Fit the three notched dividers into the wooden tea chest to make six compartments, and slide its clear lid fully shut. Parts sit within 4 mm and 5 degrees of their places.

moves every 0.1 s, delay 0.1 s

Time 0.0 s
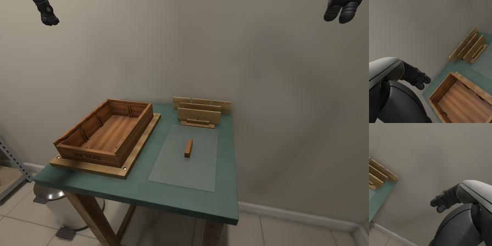C535 R540502297500600500537500593096t515488623i521606624m504606625e584488238 L437504316500600500462500407096t515512623i521394624m504394625e384513284 E522535

hold
R500498499 L500498499
R499491498e499496501 L499492498e500493498
R499483497501500500500e497490500 L499484498501500500500e499485496
R498477497e495484498 L499477497e500479496
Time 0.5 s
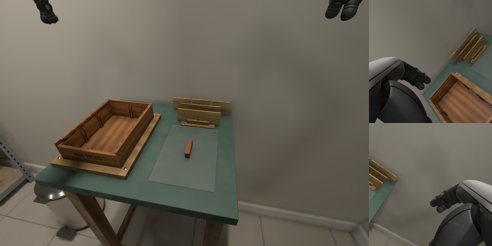C535 R540501298500600501537499593096t515488623i521606624m504606625e584488239 L437504317500600500462500407096t515512623i521394624m504394625e385512285 E522536

R499474498e493481497 L499473498e503477498
R500474500e492480497 L500474500e503477499
R500477500e494481496 L500477500e502479498
R500479500e495481496 L500479499e501480497
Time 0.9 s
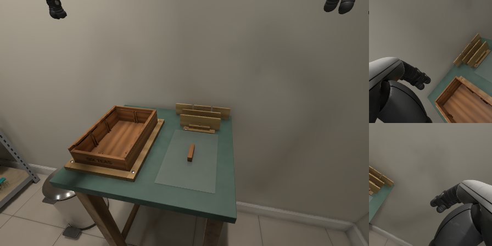C535 R542500303500600501537499593096t515488623i521606624m504606625e583490243 L439503322500600501462501407096t515512623i521394624m504394625e388512289 E522535

R500480500e495481495 L500480500e501480497
R500480500e495481495 L500480500e501481498
R500480501e495481496 L500480501e501481498
R501480501e495480496 L500479501e501480498
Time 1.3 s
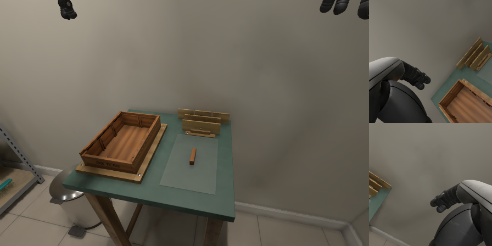C535 R544500307500600501537499593096t515488623i521606624m504606625e583491245 L441503326500600501462501407096t515512623i521394624m504394625e390513293 E522535

R501479501e495480495 L501479501e502479498
R501480501e495481496 L501480501e502480498
R501482502e495482496 L501482502e501481498
R501486503500500500500e497484497 L500485502e500484498
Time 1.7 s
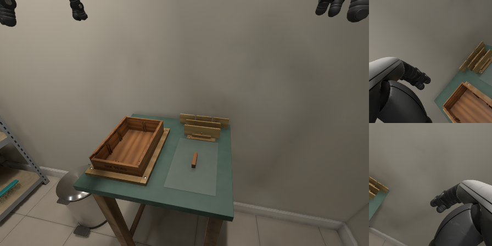C535 R546501312500600501538499593096t515488623i521606624m504606625e582493248 L443504331500600500462500407096t515512623i521394624m504394625e393514296 E522535

R501492503e499489499 L501491502499500500500e499488498
R500498502499500500500 L501498502
hold
hold
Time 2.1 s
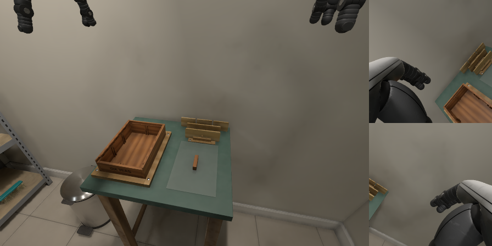C535 R547504315500600499537501593096t515488623i521606624m504606625e583494250 L444507334500600499462499407096t515512623i521394624m504394625e393515298 E522535

hold
hold
hold
B501500506
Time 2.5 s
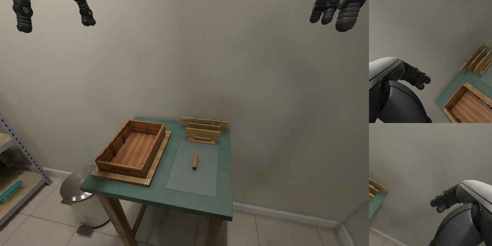C535 R547504315500600500537500593096t515488623i521606624m504606625e583494250 L444506334500600500462500407096t515512623i521394624m504394625e393515298 E522535

B503501518
B505502531
B508502543
B510503554
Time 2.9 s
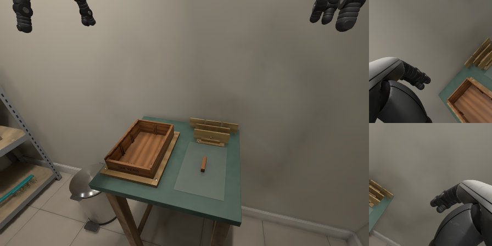C535 R547504315500600500537500593096t515488623i521606624m504606625e583494250 L444506334500600500462500407096t515512623i521394624m504394625e393515298 E522535

B511503563
B512504570
B512504574
R500500500 B513504575
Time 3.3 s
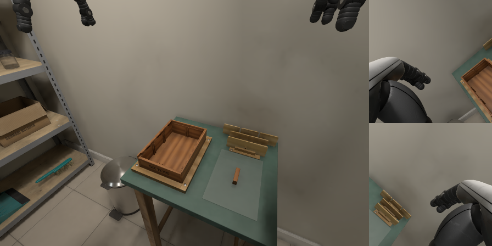C535 R547504315500600500537500593096t515488623i521606624m504606625e583494250 L444506334500600500462500407096t515512623i521394624m504394625e393515298 E522535

B513504573
B512504569
B510503563
B509503555
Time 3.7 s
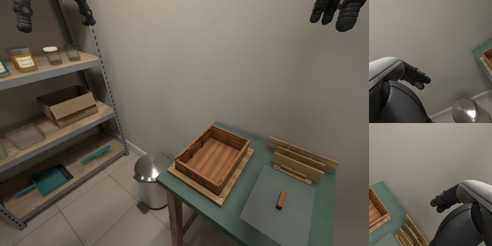C535 R547504315500600499537501593096t515488623i521606624m504606625e583494250 L444506334500600500462500407096t515512623i521394624m504394625e394515298 E522535

B508502545
B506501532
B503501519
hold
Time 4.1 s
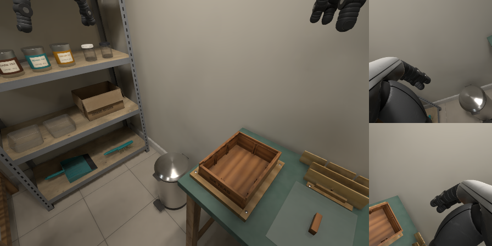C535 R547504315500600499538500593096t515488623i521606624m504606625e583494250 L444506334500600500462500407096t515512623i521394624m504394625e393515298 E522535

hold
hold
hold
hold
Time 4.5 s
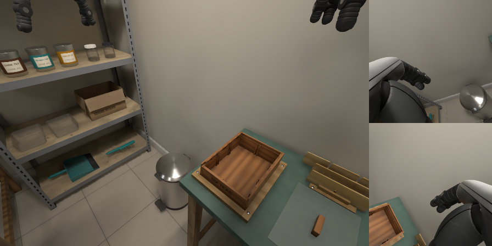C535 R547504315500600500537500593096t515488623i521606624m504606625e583494250 L444506334500600500462500407096t515512623i521394624m504394625e393515298 E522535

hold
E488503
E462509
E428517
E398525
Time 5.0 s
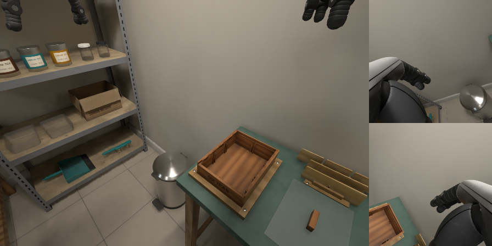C536 R539503319500600500529500596096t515488623i521606624m504606625e580494257 L435506329500600500470500404096t515512623i521394624m504394625e388515289 E517537

E381529
E382528
E402523
E436515
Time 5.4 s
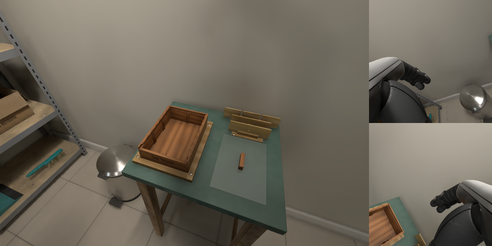C543 R491501329500600500481500598096t515488623i521606624m504606625e557491294 L395503289500600500519500402096t515512623i521394624m504394625e372512230 E489543

hold
hold
hold
hold
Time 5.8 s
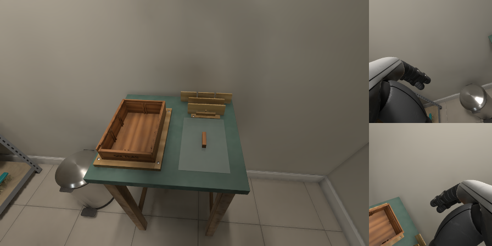C545 R475500327500600500465500594096t515488623i521606624m504606625e545490303 L386502271500600500535500406096t515512623i521394624m504394625e373511210 E480546

hold
hold
R502504503t500501501i500499501m500498500
R505510507500501500500t500507501i500493501m500493500e509501503
R509519514500503500500t500511501i500488501m500488500e517504505
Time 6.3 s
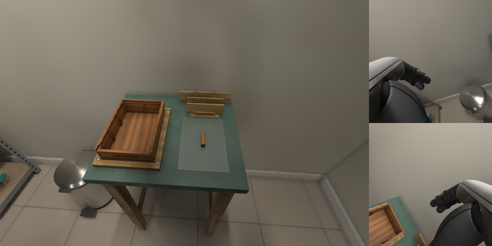C545 R475502328500600500465500594096t515490624i521603625m504604625e547491304 L386502271500600500535500406096t515512623i521394624m504394625e373511210 E480546

R513527520501504500500t500515501i500486501m500488500
R517535526501505500500t500513500i500488500m500488500
R519540530501505500500t500512500i500489500m500488500
R520541531501506501500t500513500i500490500m500488500
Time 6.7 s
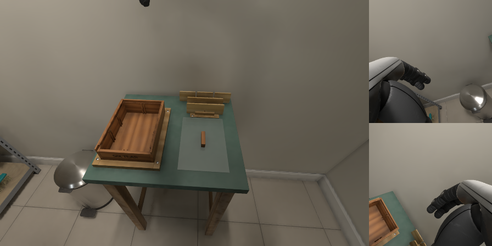C545 R482515338500600501472499596066t515506624i521587626m504588625e556497309 L386502271500600500535500406096t515512623i521394624m504394625e373511210 E480546

R520542531501506501500t500514500i500489500m500488500
R520542530501506500500t500512500i500488500m500488500
R520542530501506500500t500510500i500488500m500488500
R520541530501506500500t500509500i500487500m500488500
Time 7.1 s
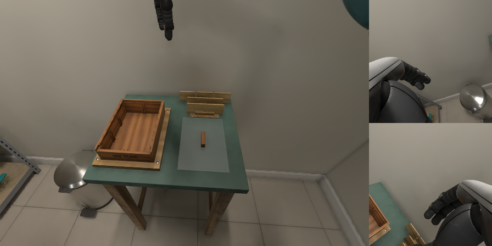C545 R490533351500600503480498598037t515521624i521572626m504573625e565507314 L386502271500600500535500406096t515512623i521394624m504394625e373511210 E480546

R520541531501505500500t500509500i500494500m500493500
R520541531501505500500t500503500i500494500m500495500
R520542531501506500500t500504500m500496500
R520541530501506500500t500503499i500496499m500498499
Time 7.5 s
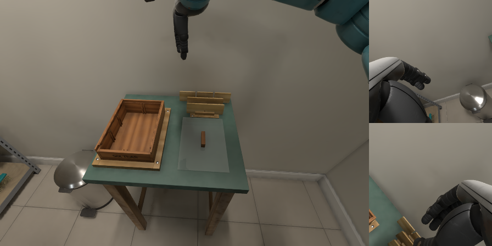C545 R498550364500600503488497599022t515528625i521564626m504565625e571517317 L386502271500600500535500406096t515512623i521394624m504394625e373511210 E480546

R520541530501506500500t501513496i500491497m500495498
R520541531502506501500t500502500i500499500m500499500
R519542531502506501500t500498501i500503501m500500501
R520542530501506500500
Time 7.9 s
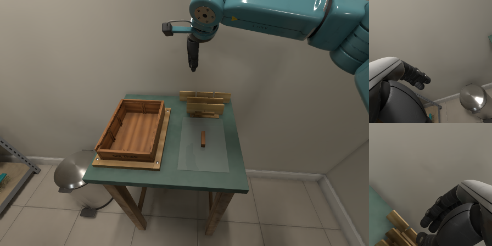C545 R507568377500600505497495600014t515533624i521561625m504563625e574526318 L386502271500600500535500406096t515512623i521394624m504394625e373511210 E480546

R520541530501505500500
R519541529502505500500
R518540527502505500500
R515537524
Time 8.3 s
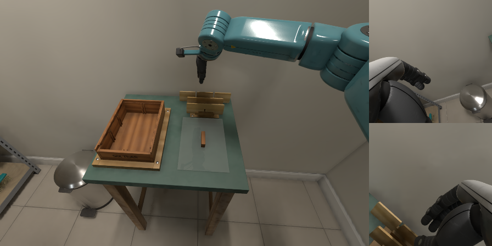C545 R515585389501600506504494600018t515530624i521563626m504563625e574534320 L386502271500600500535500406096t515512623i521394624m504394625e373511210 E480546

R513534520501502500500
R510529515
R508523512
R505516508
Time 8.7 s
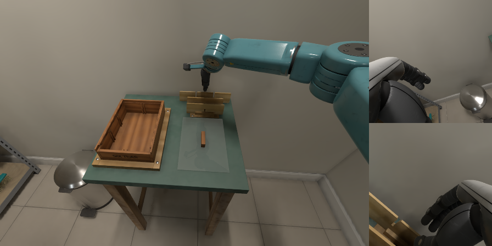C545 R519597396501600507506493600018t515530624i521563626m504563625e572541320 L386502271500600500535500406096t515512623i521394624m504394625e373511210 E480546

R503510505
R501505502
hold
hold
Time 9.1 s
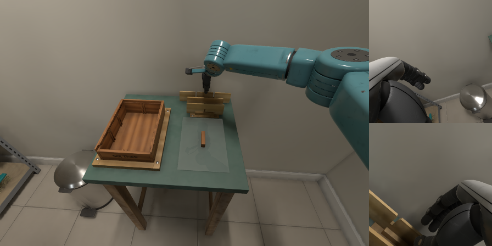C545 R520600398501600507506493600018t515530624i521563626m504563625e572542320 L386502271500600500535500406096t515512623i521394624m504394625e373511210 E480546

hold
R500501502
R500503503
R500507504
R500510504t500503500i500496500m500497500
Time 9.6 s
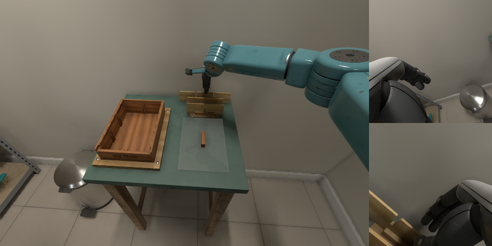C545 R520601398501600507506493600018t515530624i521563626m504563625e571543320 L386502271500600500535500406096t515512623i521394624m504394625e373511210 E480546

R500513502t500505500i500494500m500495500
R500514501t500505500i500494500m500495500
R500513500t500505500i500494500m500494500
R500509500t500505500i500494500m500494500
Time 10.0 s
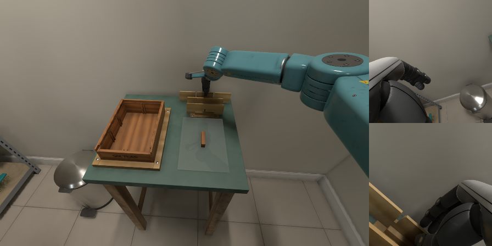C545 R520606399501600507506493600008t515535624i521558626m504558626e569545320 L386502271500600500535500406096t515512623i521394624m504394625e373511210 E480546

R500505500t500504500i500493500m500494500
Rt500505500m500495500
Rt500503499i500497499m500499499
Rt500508497i499495497m500499498
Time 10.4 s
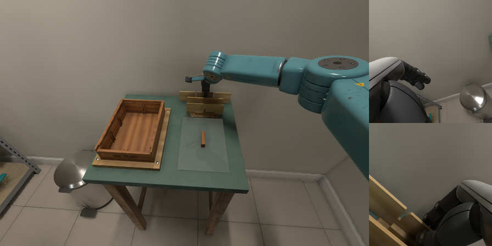C545 R520608399501600507506493600001t515537625i521553626m504553626e569546321 L386502271500600500535500406096t515512623i521394624m504394625e373511210 E480546

Rt501512495i499493496m500497497
hold
Ri499492497
R500497500
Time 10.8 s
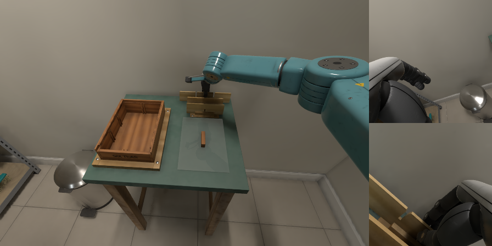C545 R520608399501600507506493600000t515539624i521553625m504554625e569546320 L386502271500600500535500406096t515512623i521394624m504394625e373511210 E480546

R500493500
R500486500
R500477500
R500469500
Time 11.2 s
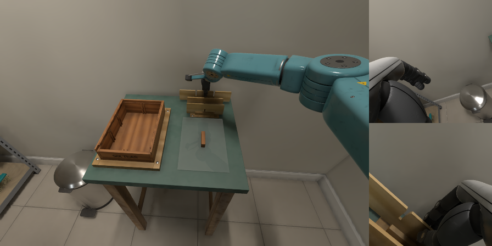C545 R520604399501600507506493600000t515539624i520553625m504554625e570544320 L386502271500600500535500406096t515512623i521394624m504394625e373511210 E480546

R500465499499501500500
R498467497499504501500
R496473494500507500500
R493483489500510500500
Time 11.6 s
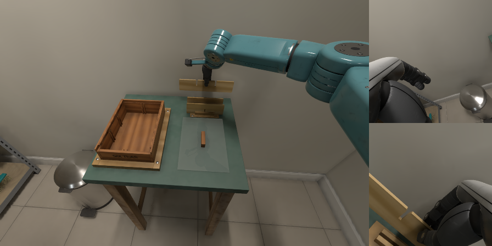C545 R520591398500600507510493599000t515539624i520553625m504554625e571538320 L386502271500600500535500406096t515512623i521394624m504394625e373511210 E480546

R491491485500514500500
R490497483500517500500
R489500483500519499500
R489501482500519499500
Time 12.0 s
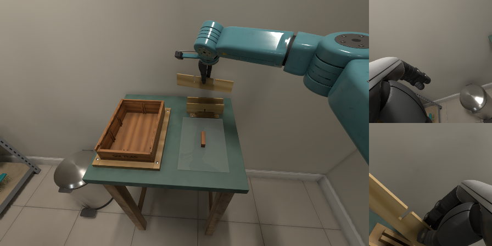C545 R516587392501600507530493595000t515539624i520553625m504554625e566536321 L386502271500600500535500406096t515512623i521394624m504394625e373511210 E480546

R489500482500519500500
R489500482500518500500
R489500481499518500500
R489501481499519500500
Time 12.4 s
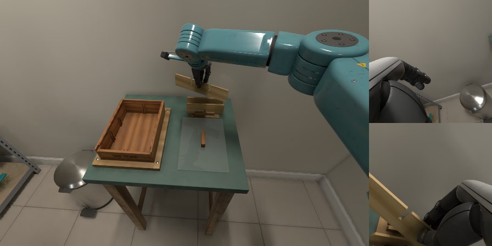C545 R511587384503600506555493583000t515539624i520553625m504554625e557536322 L386502271500600500535500406096t515512623i521394624m504394625e373511210 E480546

R489500482500519499500
R489500482500518499500
R489500482499518500500
R490500482499519500500e476496497
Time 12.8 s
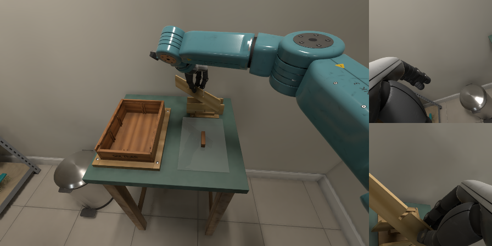C545 R507587377505600505575493566000t515539624i520553625m504554625e548536321 L386502271500600500535500406096t515512623i521394624m504394625e373511210 E480546

R490501482500519500500e475492496
R489500482500518500500e477492495
R489500482500518500500e476495495
R489500482500519499500e476496493
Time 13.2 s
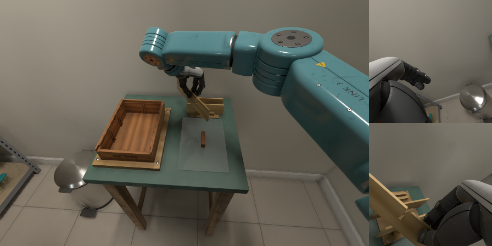C545 R503588369506600503590493543000t515539624i520553625m504554625e538534320 L386502271500600500535500406096t515512623i521394624m504394625e373511210 E480546

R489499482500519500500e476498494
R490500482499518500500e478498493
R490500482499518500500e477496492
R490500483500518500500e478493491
